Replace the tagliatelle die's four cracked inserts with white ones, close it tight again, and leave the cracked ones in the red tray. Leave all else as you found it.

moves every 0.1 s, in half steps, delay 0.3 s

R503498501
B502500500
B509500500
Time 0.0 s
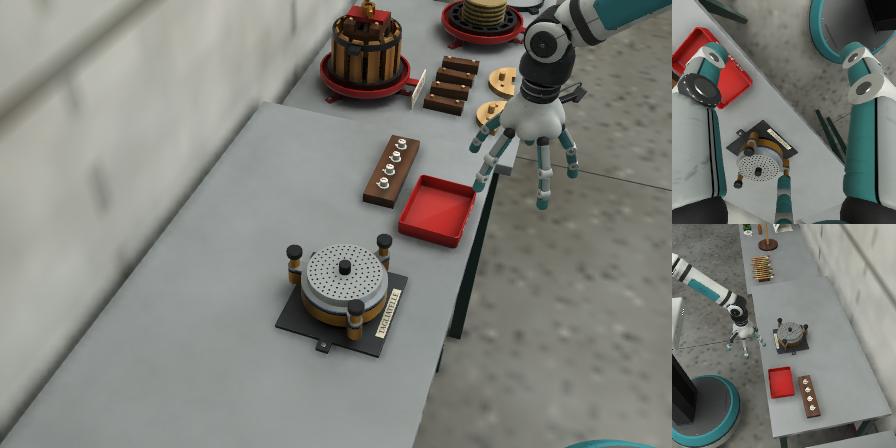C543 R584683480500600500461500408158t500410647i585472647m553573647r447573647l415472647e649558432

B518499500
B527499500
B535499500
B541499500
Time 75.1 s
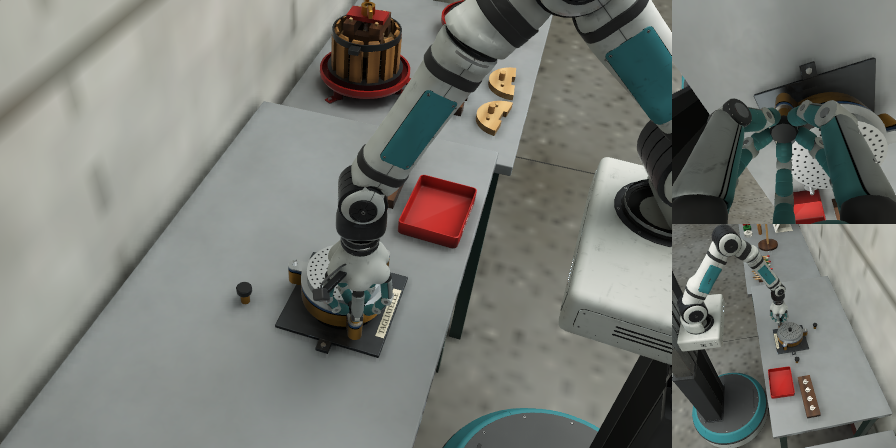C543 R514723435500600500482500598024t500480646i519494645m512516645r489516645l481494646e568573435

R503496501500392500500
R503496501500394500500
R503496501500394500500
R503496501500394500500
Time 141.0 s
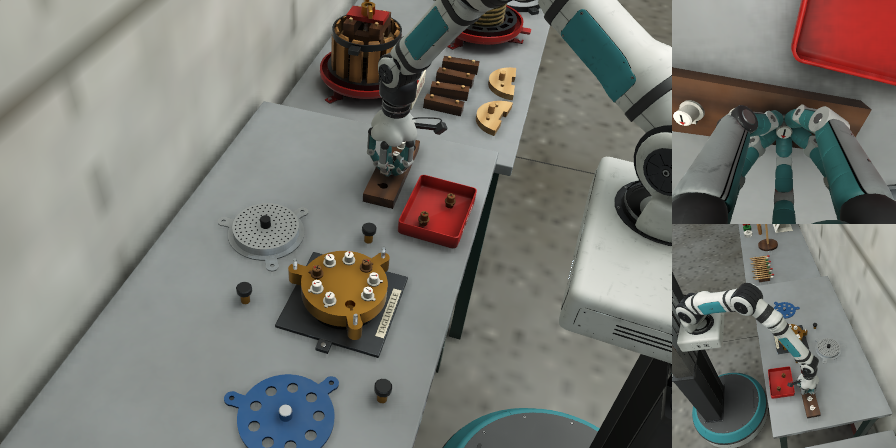C543 R536740550500600500411500454012t500486646i514495646m508512646r492511646l487496646e577600497

R502470499l516505490
R502454499m491487491
R501438497500498500500
R499418485500488500500
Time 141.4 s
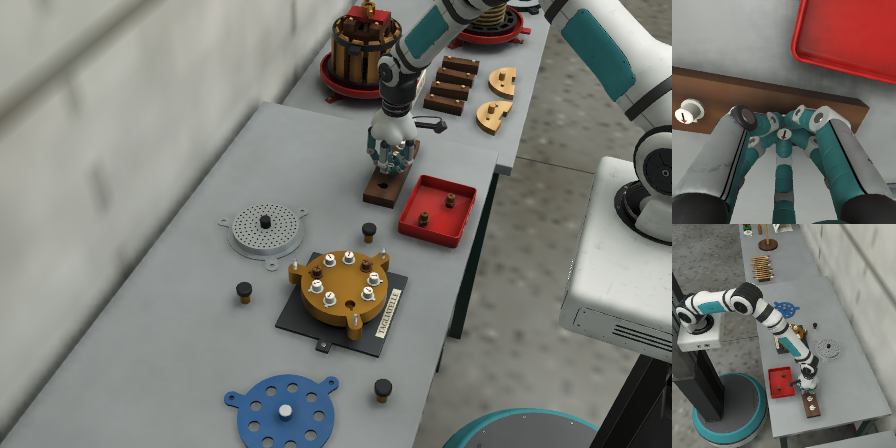C543 R536737550500600500411500454011t500486646i514495646m508511645r492511646l487496646e578598497

R494408467500476500500
R487418437500458500500
R481440408499440498500
R477468390499430498500
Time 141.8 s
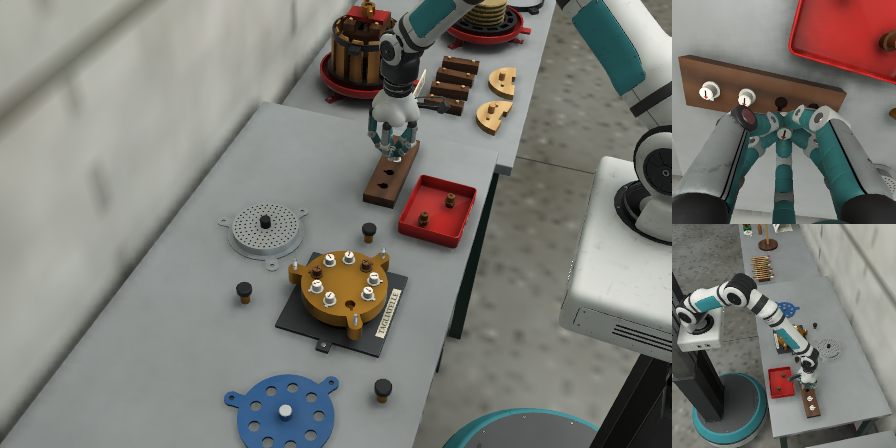C543 R535721547499600500416500447011t500486646i514495646m508511645r492511646l487496646e581587490

R474488381500428500500
R475496378498428501500
R475496378498428501500
R475498378500430500500
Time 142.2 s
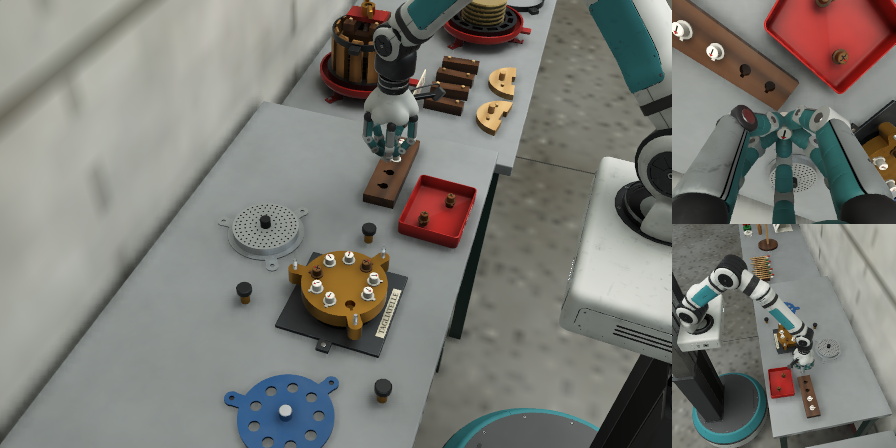C543 R530713525500600501450501413011t500486646i514495646m508511645r492511646l487496646e581576477

R475500378500430500500
R474498381497428499500
R474498381497428499500
R476498380498428501500
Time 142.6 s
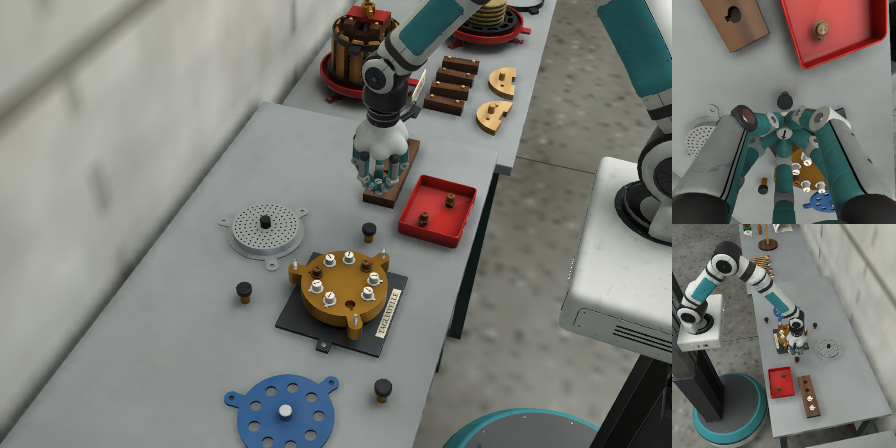C543 R524713498500600501502501400011t500486646i514495646m508511645r492511646l487496646e579571464

R476500380498428501500
R476500380498430501500
R475502382498432501500
R479512394498446501500
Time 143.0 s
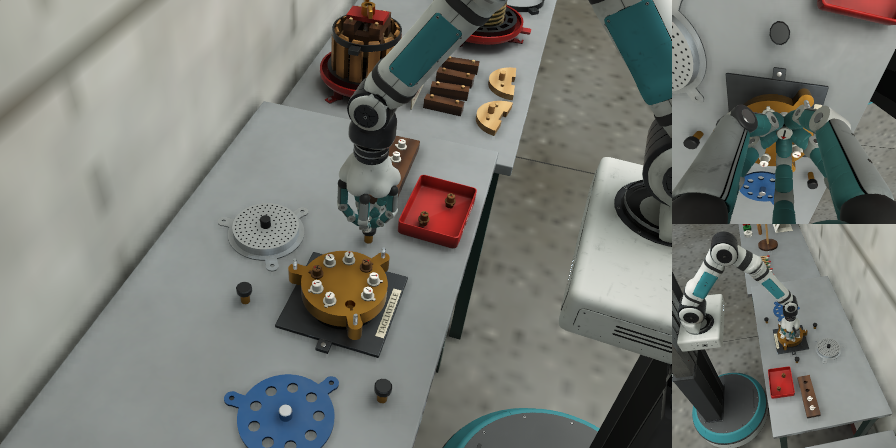C543 R518713472500600500553500415011t500486646i514495646m508511645r492511646l487496646e576569452

R482526413498464501500
R487540446498482501500
R495550478
R502546495498500501500
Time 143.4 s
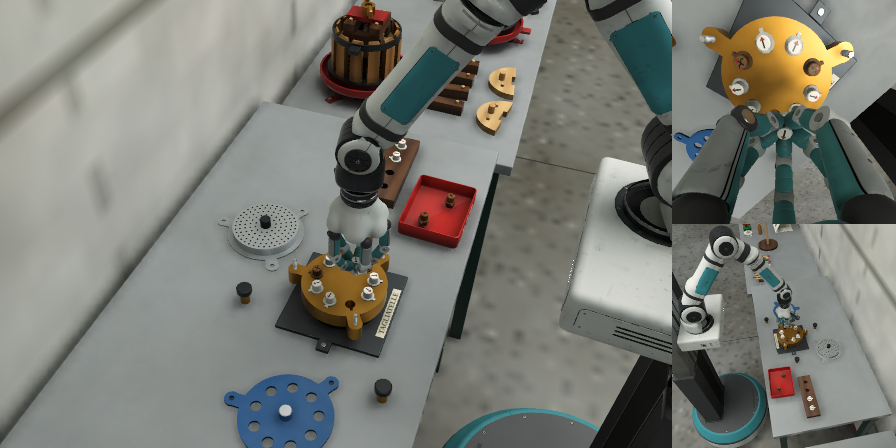C543 R513716449500600500583500444011t500486646i514495646m508511645r492510646l487496646e572571442

R503534501
R503516501
hold
hold
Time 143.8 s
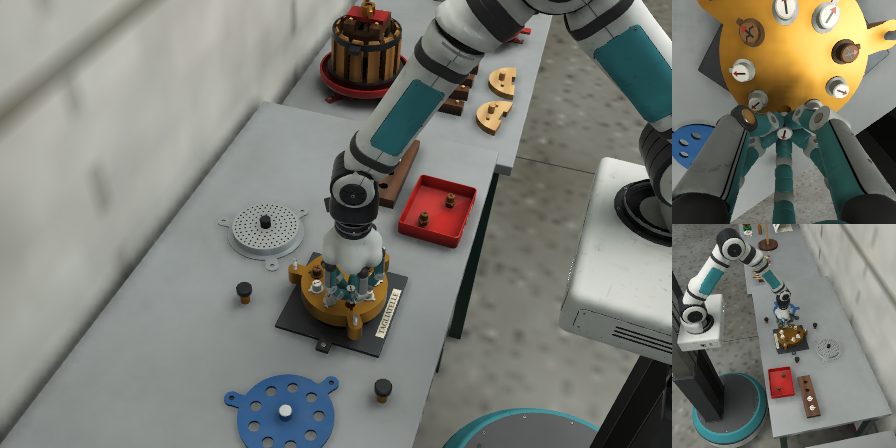C543 R512726446500600500584500446011t500486646i514495646m508511645r492510646l487496646e565576441

Ri485506490m492487491l516504490
hold
hold
R502498504
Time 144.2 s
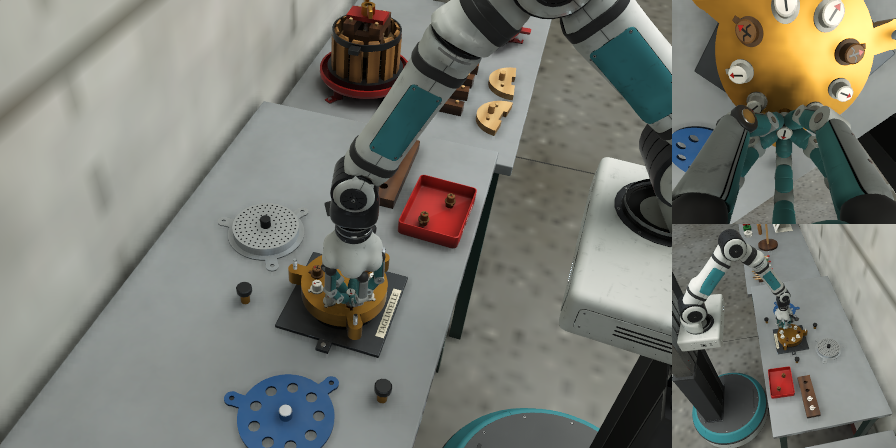C543 R512726446500600500584500446011t500486646i514495646m508511645r492510646l487496646e565577441

hold
R504498503
hold
hold
hold
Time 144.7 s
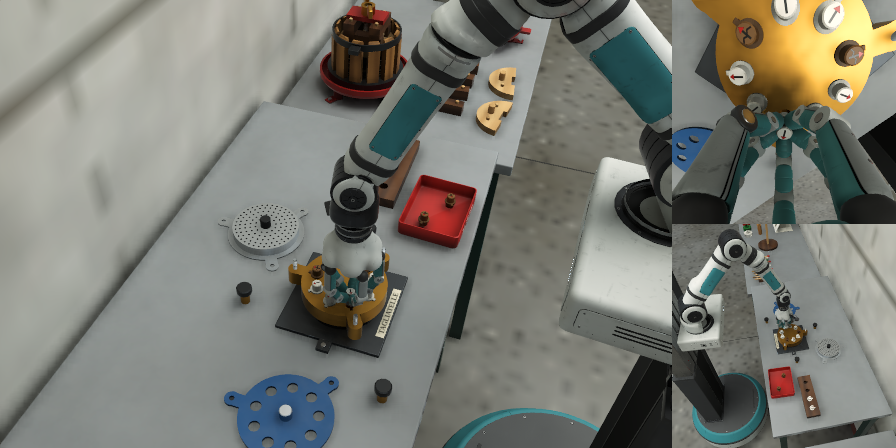C543 R512726446500600500584500446011t500486646i514495646m508511645r492510646l487496646e565577441

R503498501500498500500
R503502501
R503506501500498500500
R503508501
R503510501
R503510501
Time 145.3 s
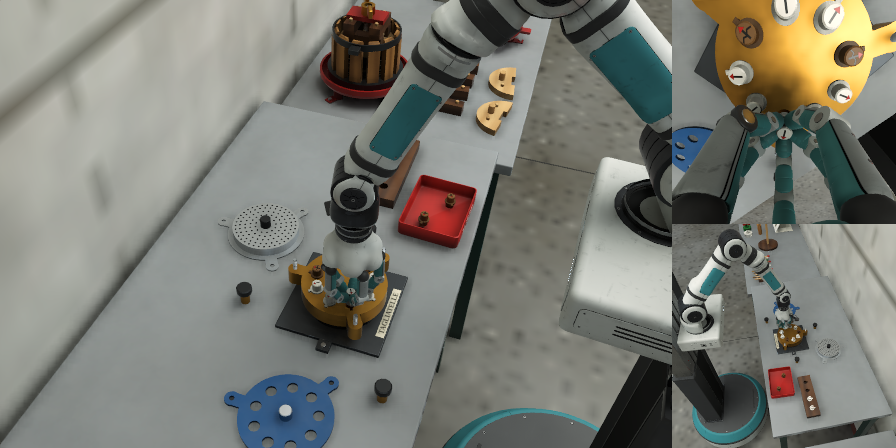C543 R512727446500600500584500446011t500486646i514495646m508511645r492510646l487496646e564577441

R503510501
R503508501
R503508501
R503510501
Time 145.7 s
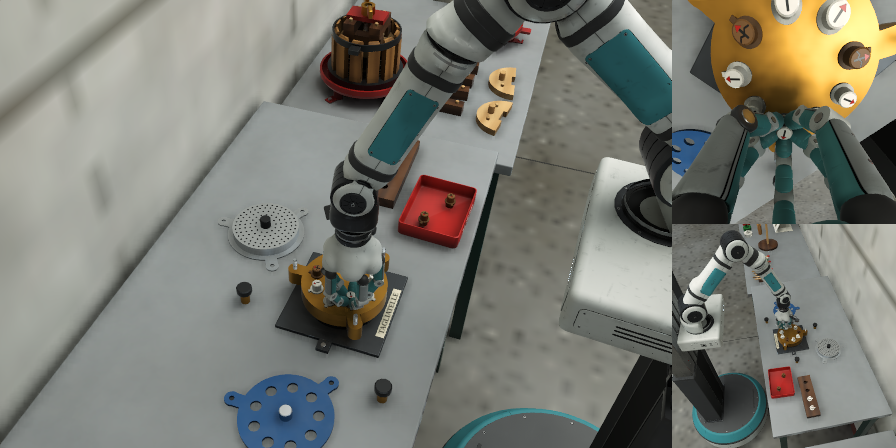C543 R512729446500600500585500447011t500486646i514495646m508511645r492510646l487496646e563579442

R503508501
R503498501i484506490m493487492l515505490
hold
hold
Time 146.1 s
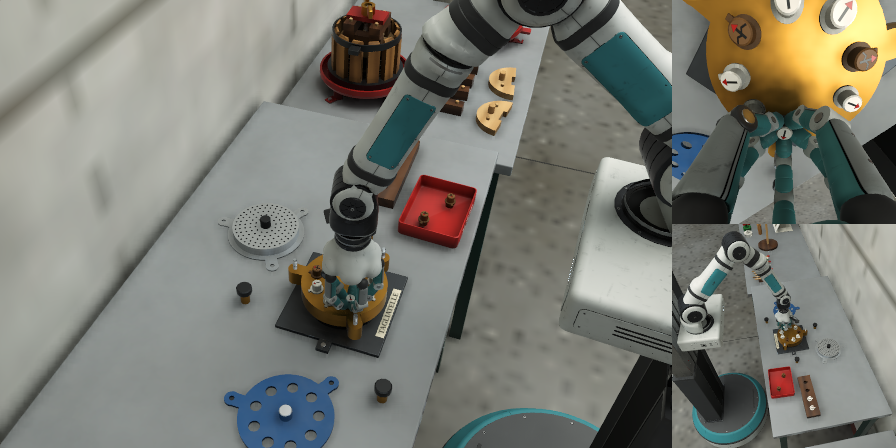C543 R512731446500600500585500447011t500486646i514495646m508511645r492510645l487496646e562580442

hold
hold
hold
Rt500508495i489505493m495491494r506490493l511504493
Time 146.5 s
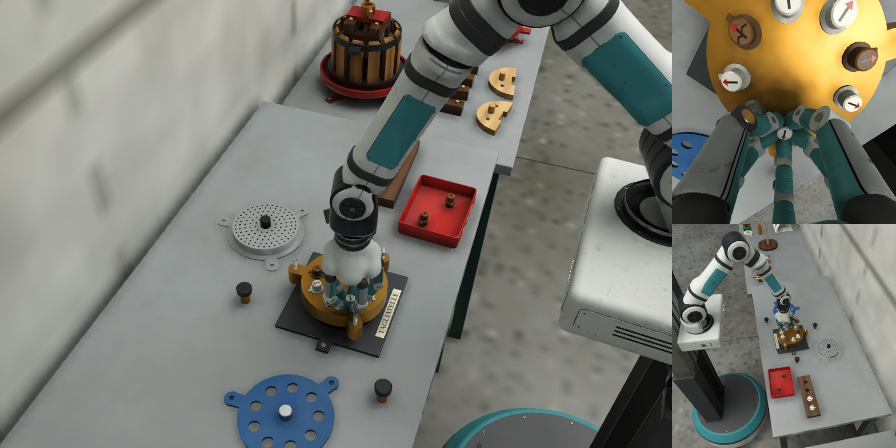C543 R512731446500600500585500447013t500485646i514495646m508512646r492511646l487496646e562580442

Rt500502498i497501498m498497498r502497498l503501498
Rt500499500i501500500m500501500r500501500l499500500
hold
Rt500499500m501501500r499501500
Ri501500500l499500500
Rt500497500i503499500m502502500r498503500l497499500
Rt500495500i506498500m504504500r495506500l493497500
Rt500495500m503504500r495507500l494498500
R503492501r494507501
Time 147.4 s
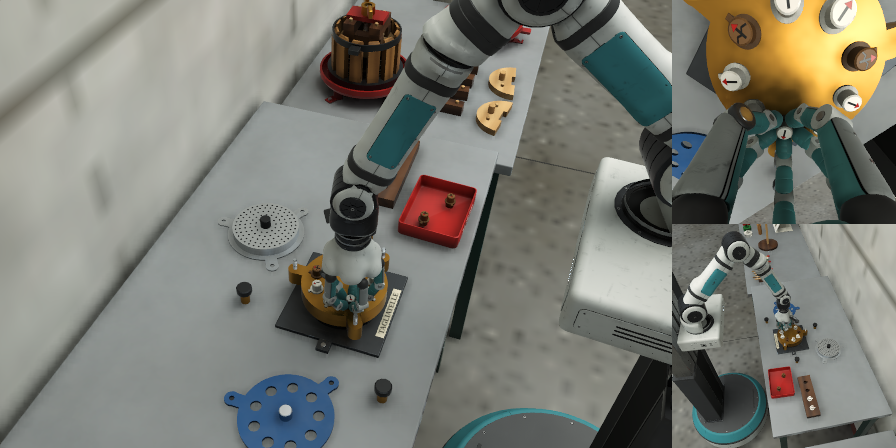C543 R512731446500600500585500447016t500483646i516495646m509513646r491512646l485495646e562579442

R503474501t500498501m501502501
R504458503500504500500t500501501i498501501m500499501r498501502l501500501
R506450511500516500500t500501500i497501499m498498499r501498500l503501499
R508454520500534500500t500501500i500500501m500499500r500501500l500500501
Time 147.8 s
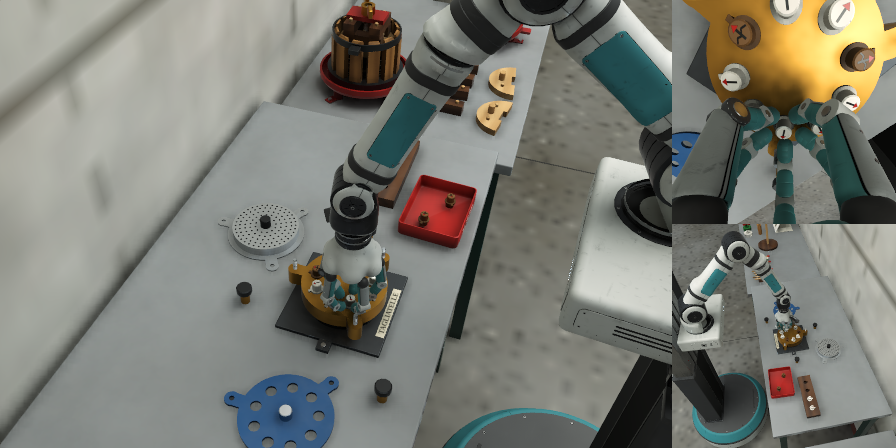C543 R512729446500600500585500447028t500478646i521493646m512517646r486519646l479493646e563578441

R512470532500562500500t500501500i499500500m499500500r501499500l501500500
R515486537500584500500t500502499i498501499m499498499r502498499l502501499
R517492541500592500500t500507497i490503495m494492496r506491496l510503495
R515496542500592500500t500500501i499500500m500500501r500499500l501500500
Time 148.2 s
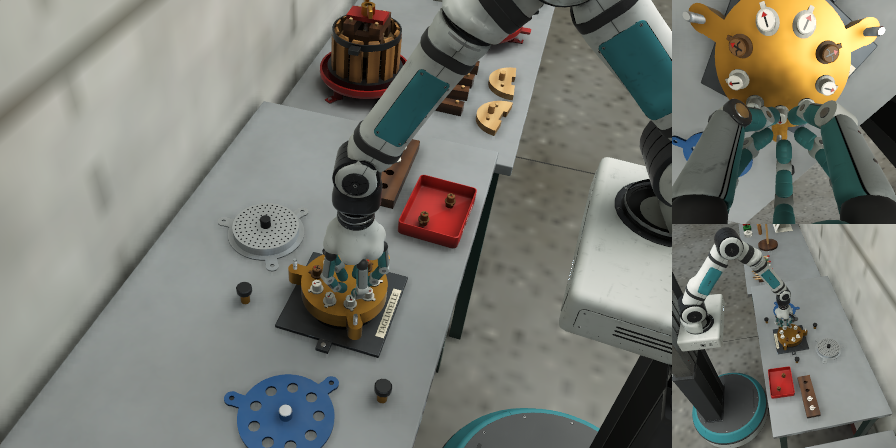C543 R513720450500600500568500427027t500479646i520493647m512516646r486519646l480494647e569573443

R517498541500592500500t500499500i500500501m500501500r499500500l500500501
R517500541500592500500t500497502i505499503m503504503r498502503l495499503
R517502541500592500500m502502501l497499501
R516510539500588500500
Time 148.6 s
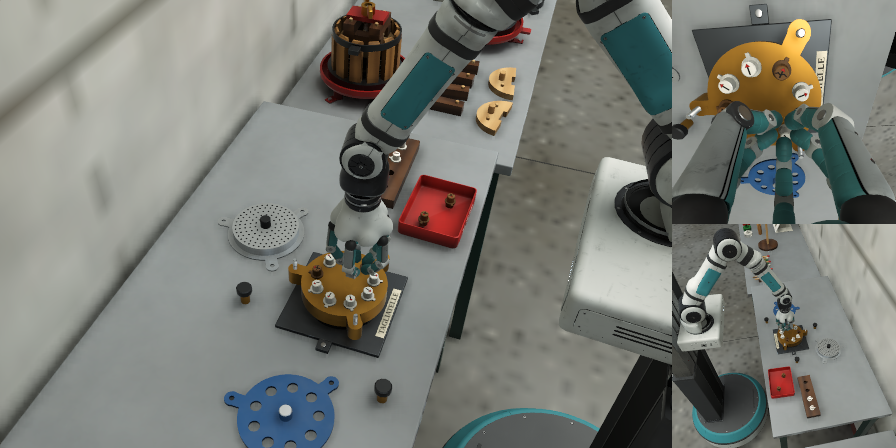C543 R516720459500600499506500400020t500482646i516495645m510514646r489515645l484495645e571572447

R514522536502572499500r501500500
R511530526502550499500
R505532513500524500500
R505532504t500503500i497501500m498498500r502497500l502501500
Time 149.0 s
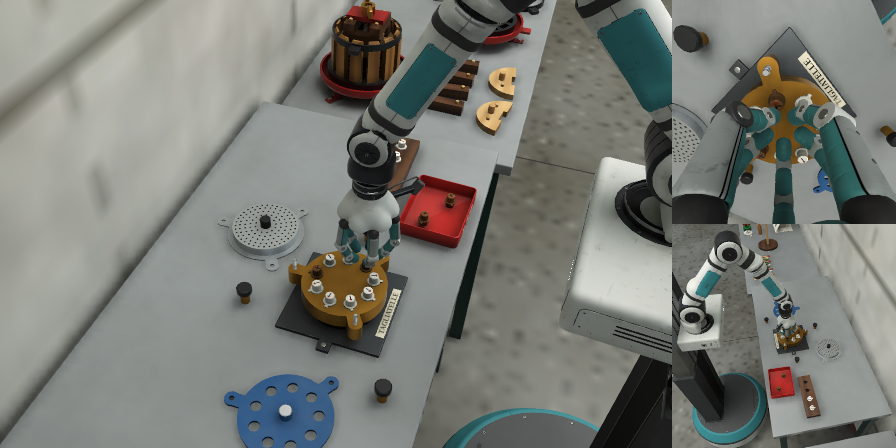C543 R519722467500600500446500416024t500480647i519494647m512516647r488516647l481494646e571573452

R503528501t500506500i495501500m497496500r503496500l504501500
R503520501i495501500m497496500r503495500l504501500
R503508501t500505500i494502500m497496500r503495500l505501500
Rt500501500m497497500l505502500
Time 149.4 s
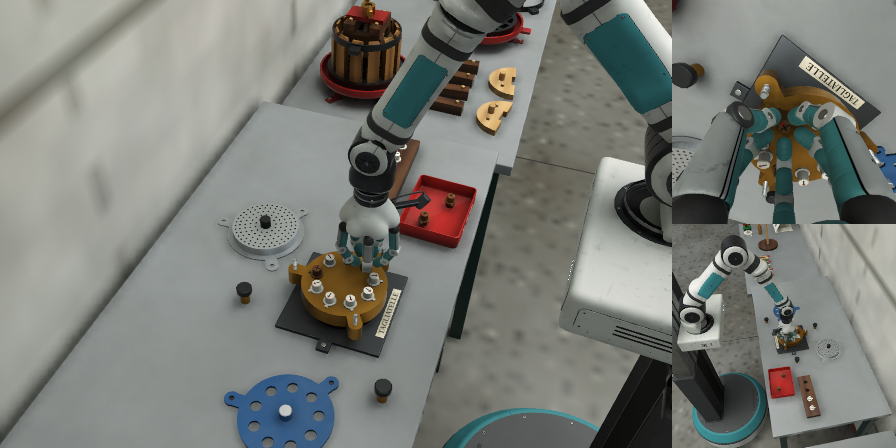C543 R520729468500600500437500422019t500483647i517495647m511514647r490514647l482494647e567577454

Rt500505497i494502496m496495496r504495496l504502497
Rt500510494i488504492m493490492r508489491l510504493
Rt500512493i485505490m491487490r510486489l513505491
Rt500513493i484505490m490486490r511485489l515505491
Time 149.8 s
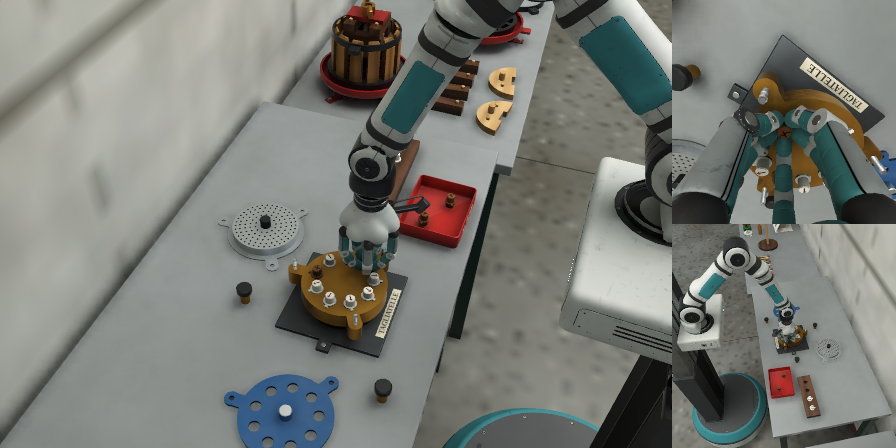C543 R520730468500600500438500422014t500486647i514495648m509512647r491512648l486495647e566578454

R503494501t500513493i484505490m490486490r511485489l515505491
R503480501
R503462501l514505491
R503446501
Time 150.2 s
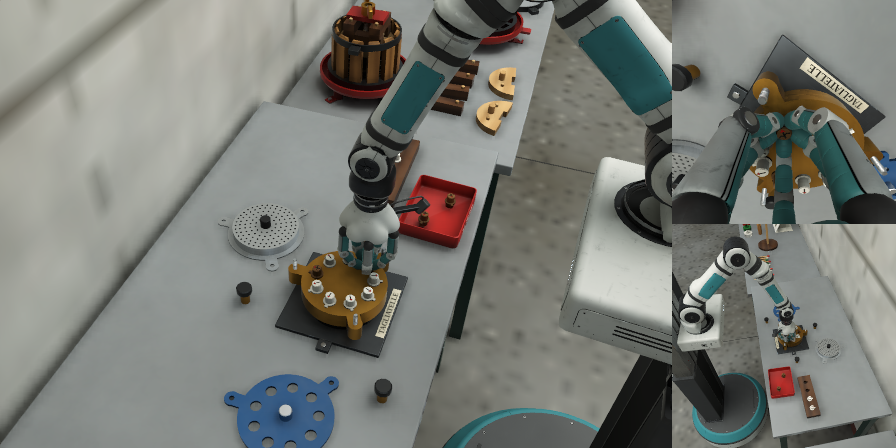C543 R520730468500600500438500422012t500487646i513496646m508511646r492512646l487495645e566578454

R505440506
R516442523
R531450547
R550466575
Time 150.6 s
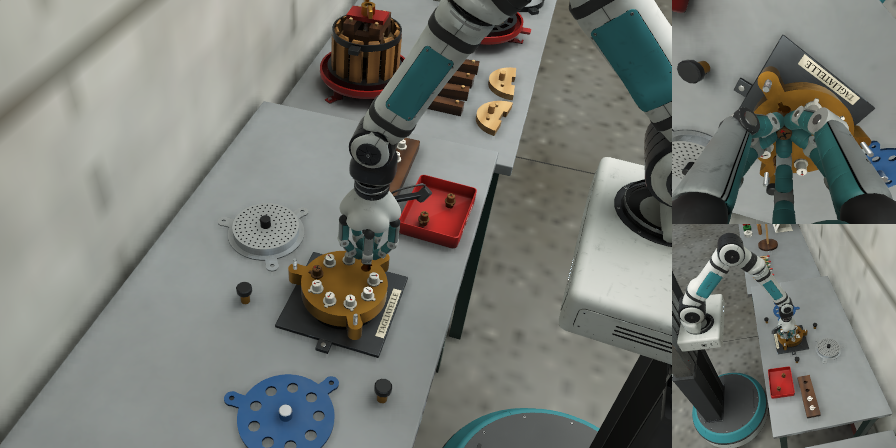C543 R520720469500600500438500422012t500487646i513496646m508511646r492512646l487495645e572572452

R566482596
R572494607
R574498608
R573500611
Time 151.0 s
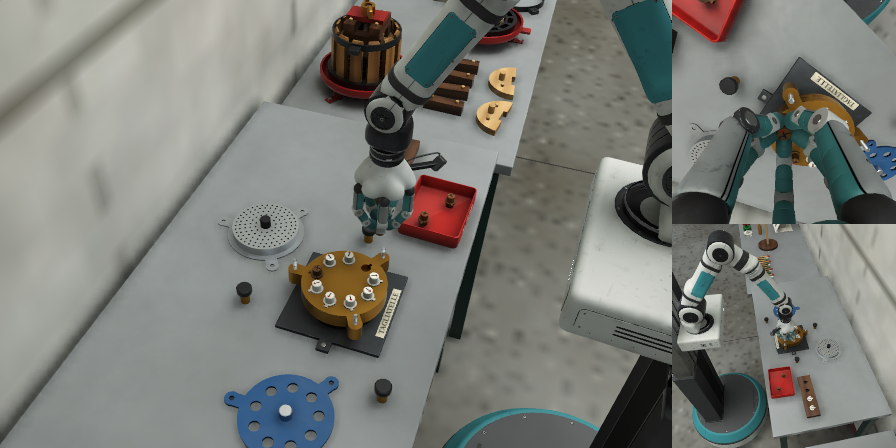C543 R529713483500600500438499422012t500487646i513496646m508511646r492512646l487495645e582567458

R573502611
R572510609
R567526598
R555552580i484506489m491485489r511485488
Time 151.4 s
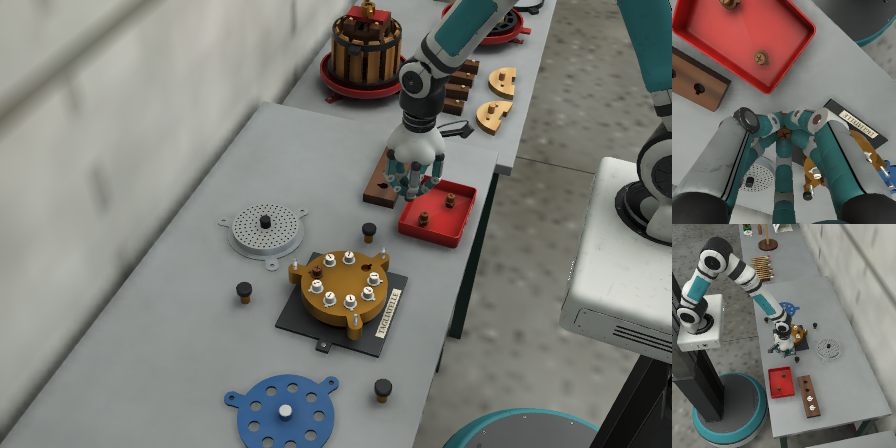C543 R545713507499600499438499422011t500487646i513496646m508511646r492512646l487495645e589567468

R538568555
R519564528
R507546510
R504522500
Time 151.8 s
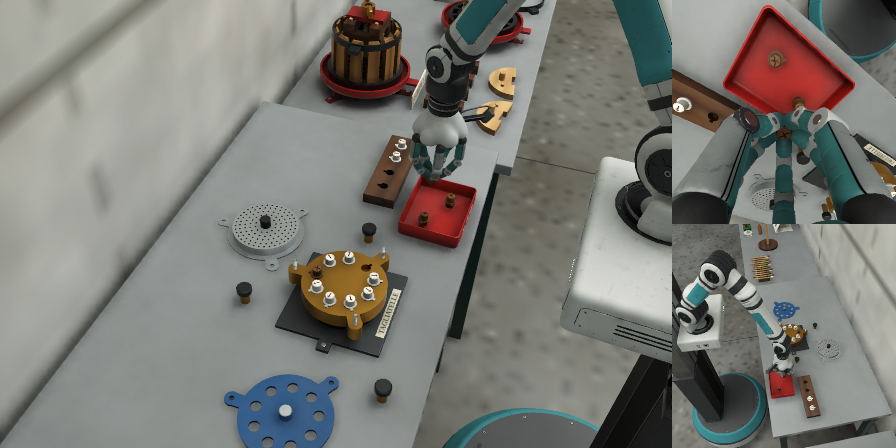C543 R556723524500600499438499422011t500487646i513496646m508511646r492512646l487495645e590574482

hold
hold
hold
Rt500513492m491485490l513506491
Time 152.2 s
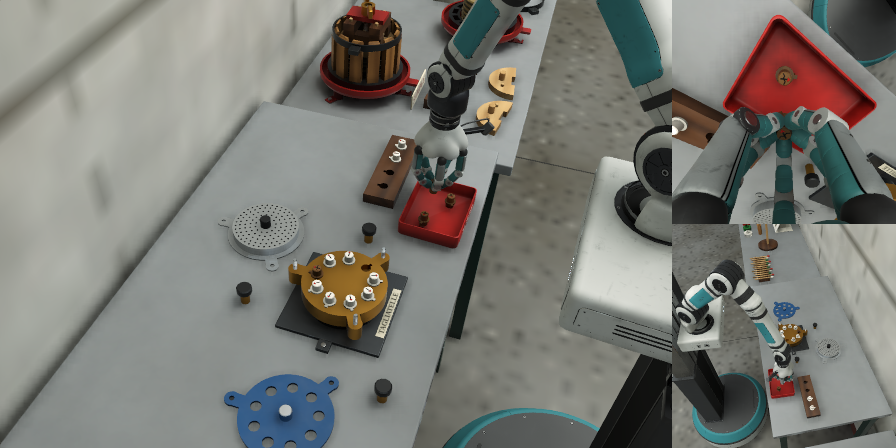C543 R557729525500600500438500422011t500487646i513496646m508511646r492512646l487495645e588578485

hold
R501500497
hold
hold
hold
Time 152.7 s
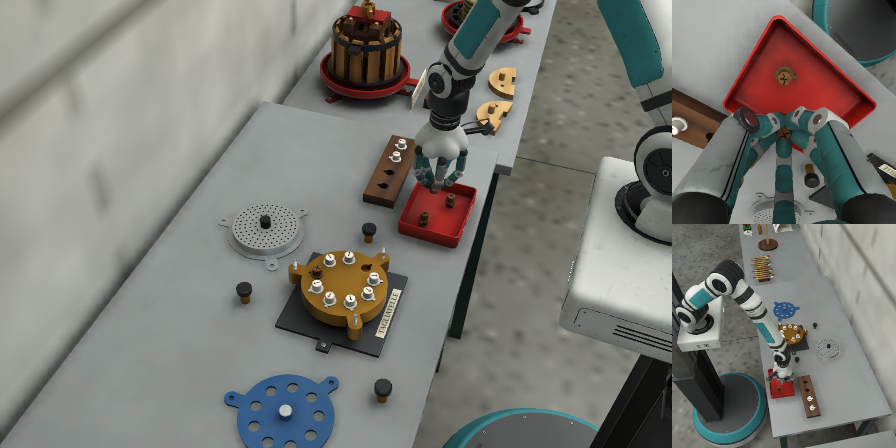C543 R557729525500600500438500422011t500487646i513496646m508511646r492512646l487496645e588578485

R500514500
R501530502
R504544503
R503546501t500510495i488504493m493489493r509488492l510504495
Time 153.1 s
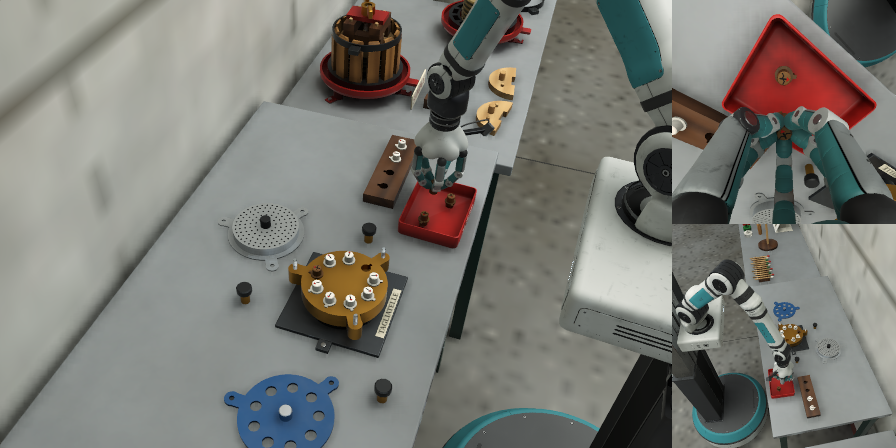C543 R557730525500600500438500422011t500487646i513496646m508511646r492512646l487496645e587579486

R502540499t500503499i496501498m498496498r503496498l503501499
R502528499t500499500i501500500m500501500r500501500l499500500
R502512499
Rt500499499m500500499r499501499
